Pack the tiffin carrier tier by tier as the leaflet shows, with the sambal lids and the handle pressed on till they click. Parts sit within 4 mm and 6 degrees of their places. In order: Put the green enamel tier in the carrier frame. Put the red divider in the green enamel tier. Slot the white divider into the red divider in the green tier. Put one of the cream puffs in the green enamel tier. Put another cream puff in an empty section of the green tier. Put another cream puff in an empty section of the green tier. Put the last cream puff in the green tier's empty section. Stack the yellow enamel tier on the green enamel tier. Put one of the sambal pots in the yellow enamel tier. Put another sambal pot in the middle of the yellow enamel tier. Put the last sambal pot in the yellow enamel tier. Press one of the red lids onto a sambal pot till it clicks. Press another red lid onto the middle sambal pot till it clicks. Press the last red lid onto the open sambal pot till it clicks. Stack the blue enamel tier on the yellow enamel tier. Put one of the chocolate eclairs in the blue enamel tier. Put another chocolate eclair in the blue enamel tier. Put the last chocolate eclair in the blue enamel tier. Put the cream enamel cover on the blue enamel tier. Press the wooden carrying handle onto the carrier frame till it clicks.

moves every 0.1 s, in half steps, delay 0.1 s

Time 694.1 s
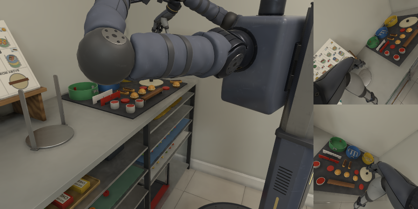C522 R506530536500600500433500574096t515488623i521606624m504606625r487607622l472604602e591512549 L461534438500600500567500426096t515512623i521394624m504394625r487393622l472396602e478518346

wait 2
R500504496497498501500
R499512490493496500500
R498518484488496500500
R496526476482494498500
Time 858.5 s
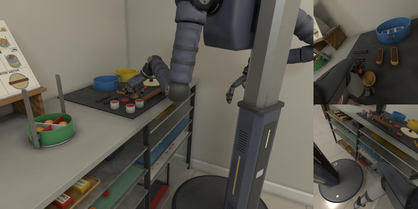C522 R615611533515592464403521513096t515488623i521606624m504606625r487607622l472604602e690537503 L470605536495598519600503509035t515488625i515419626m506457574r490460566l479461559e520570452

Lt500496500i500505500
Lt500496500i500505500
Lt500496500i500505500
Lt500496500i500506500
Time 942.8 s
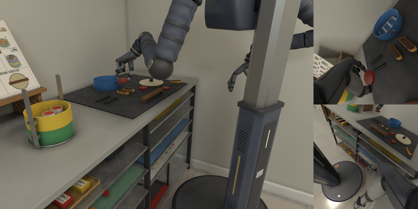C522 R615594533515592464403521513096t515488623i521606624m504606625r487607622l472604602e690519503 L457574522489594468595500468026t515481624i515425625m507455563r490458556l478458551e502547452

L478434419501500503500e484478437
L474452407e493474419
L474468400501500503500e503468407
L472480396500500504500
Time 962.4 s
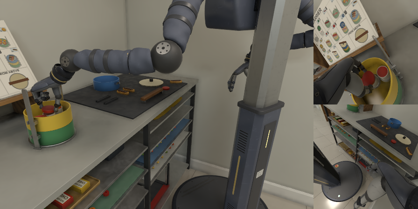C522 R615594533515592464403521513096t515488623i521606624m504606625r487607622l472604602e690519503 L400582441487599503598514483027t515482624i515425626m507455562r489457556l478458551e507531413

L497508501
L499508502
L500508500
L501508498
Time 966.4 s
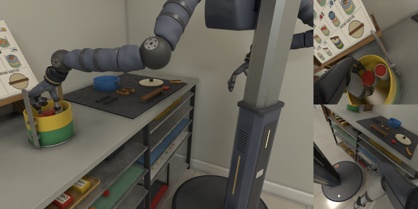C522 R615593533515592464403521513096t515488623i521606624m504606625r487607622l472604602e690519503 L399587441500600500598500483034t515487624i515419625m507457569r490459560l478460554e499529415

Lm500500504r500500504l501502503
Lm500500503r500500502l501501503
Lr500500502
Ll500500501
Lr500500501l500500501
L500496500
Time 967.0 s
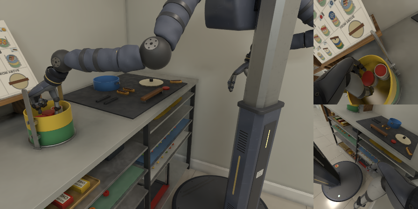C522 R615593533515592464403521513096t515488623i521606624m504606625r487607622l472604602e690519503 L399587441500600500598500483035t515488624i515419625m507457574r490460565l478462558e499529415

L500482500l501499501
L500464500t500502500i500497500
L500438500
L502418501i500498500
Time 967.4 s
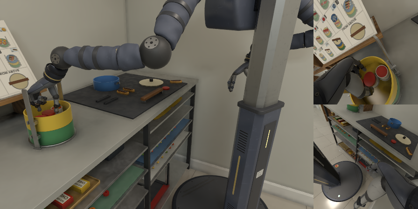C522 R615593533515592464403521513096t515488623i521606624m504606625r487607622l472604602e690519503 L399581441500600500598500483036t515488624i515418625m507457574r490460566l479461559e499527413

L505402508
L510396518e490470475
L519398534500502500500e490472479
L527410551
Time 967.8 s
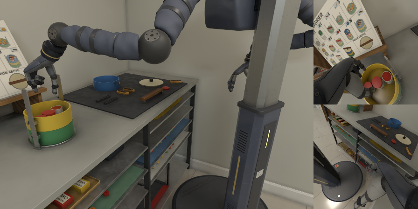C522 R615594533515592464403521513096t515488623i521606624m504606625r487607622l472604602e690519503 L400560444500600500598500483038t515489624i515417625m507457574r490460566l479461559e498521408

L538432570501502498500
L546456584501502498500
L550482592503504499500
L552502596
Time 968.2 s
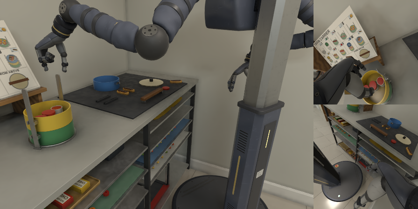C522 R615594533515592464403521513096t515488623i521606624m504606625r487607622l472604602e690519503 L409547459499600500598501481038t515489624i515417625m507457574r490460566l479461559e496521409

L554518597504502498500e491512518
L552526596
L552530593501504498500
L555530592503504499500
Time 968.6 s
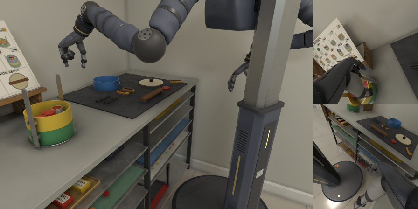C522 R615593533515592464403521513096t515488623i521606624m504606625r487607622l472604602e690519503 L420552480500600502598500480038t515489624i515417625m507457574r490460566l479461559e494524414

L557530592503504499500
L559530588
L562530588501502498500
L563530586503504499500
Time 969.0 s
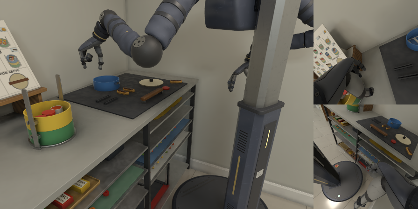C522 R615593533515592464403521513096t515488623i521606624m504606625r487607622l472604602e690519503 L433558499500600503597500477038t515489624i515417625m507457574r490460566l479461559e492531423

L567528584503504499500
L568530582503502499500
L571530582503502499500e512536558
L572530580503504499500e515534557
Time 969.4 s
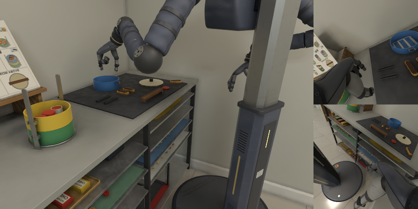C522 R615593533515592464403521513096t515488623i521606624m504606625r487607622l472604602e690519503 L445564515501600505597500476038t515489624i515417625m507457574r490460566l479461559e494537432

L573530578e523534560
L574530577502502497500
L575530575501502498500
L578530574503504499500
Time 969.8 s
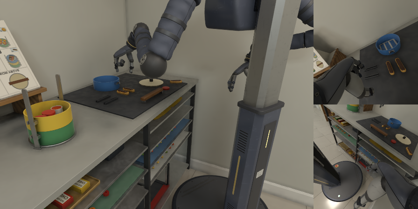C522 R615593533515592464403521513096t515488623i521606624m504606625r487607622l472604602e690519503 L461570532502600506597500474038t515489624i515417625m507457574r490460566l479461559e498544446

L579530573
L578530572503502499500e537520560
L580530571503502499500e537516557
L581530569503504499500e537512557
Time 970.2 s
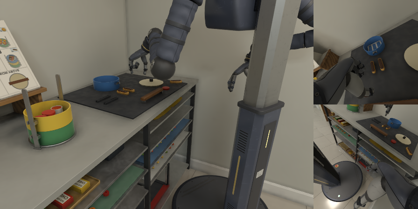C522 R615594533515592464403521513096t515488623i521606624m504606625r487607622l472604602e690519503 L479577550502600507596500472038t515489624i515417625m507457574r490460566l479461559e509551462

L583530570e515504557
L581528569503502499500e493494559
L581528567501502498500e506496561
L580530564501504498500e533500559
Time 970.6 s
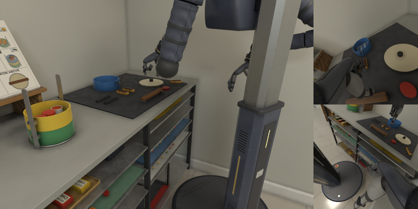C522 R615593533515592464403521513096t515488623i521606624m504606625r487607622l472604602e690519503 L495583563502600509595501470038t515489624i515417625m507457574r490460566l479461559e510551472

L575526558e543500552
L563520550503502499500
L544514535
L526510522
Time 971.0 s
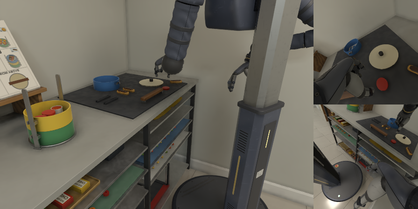C522 R615594533515592464403521513096t515488623i521606624m504606625r487607622l472604602e690519503 L512589577503600509595500468038t515489624i515417625m507457574r490460566l479461559e519550485

L512504510
L503502502501502498500
hold
hold
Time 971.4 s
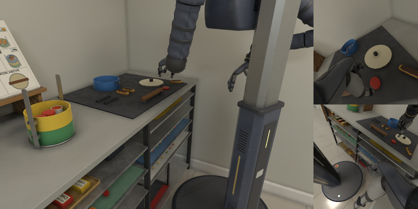C522 R615594533515592464403521513096t515488623i521606624m504606625r487607622l472604602e690519503 L514590579503599510595500468038t515489624i515417625m507457574r490460566l479461559e520550486

hold
L500512500
L499528497
L499544497
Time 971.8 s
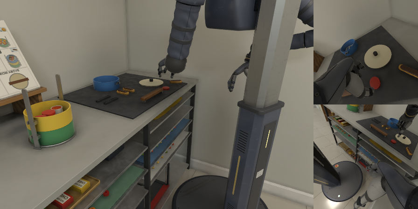C522 R615594533515592464403521513096t515488623i521606624m504606625r487607622l472604602e690519503 L514592579503599510595500468038t515489624i515417625m507457574r490460566l479461559e521550486

L499554497500498500500
L500556500
L500550500
L500538500
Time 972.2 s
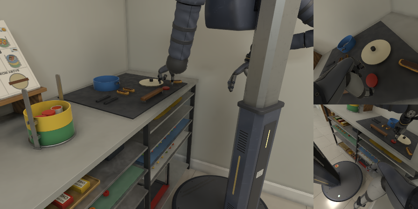C522 R615594533515592464403521513096t515488623i521606624m504606625r487607622l472604602e690519503 L514603578503599510595500469038t515489624i515417625m507457574r490460566l479461559e522551486

L500526500e494500501
L500512500
hold
L500500500
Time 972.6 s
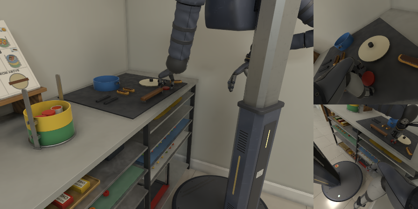C522 R615593533515592464403521513096t515488623i521606624m504606625r487607622l472604602e690519503 L514608578503599510595500469038t515489624i515417625m507457574r490460566l479461559e522551486

Lt500495500i500505500
hold
Lt500495500i500505500
Lt500496500i500505500
Li500505500
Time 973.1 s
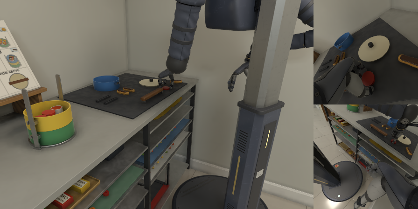C522 R615594533515592464403521513096t515488623i521606624m504606625r487607622l472604602e690519503 L514608578503599510595500469031t515485624i515421625m507457574r490460566l479461559e522551486

Lt500496500i500505500
Lt500499500i500501500
Lt501495499i501505499m500500499r500500499
Lt501491499i501509499m500500497r500500497l500500497
Lt501489498i501511498
L500494500m500500497r500500497
